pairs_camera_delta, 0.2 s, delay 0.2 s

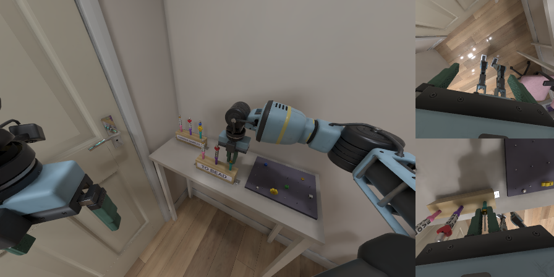R 100 89 580, 0 80 60, 88 28 -38, 12. L -211 143 213, 0 80 60, 97 -15 21, 110. Base. Camera 1339, 0 -80 -60

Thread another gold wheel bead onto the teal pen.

R: position x=+0 y=+0 z=+0 grip=+23
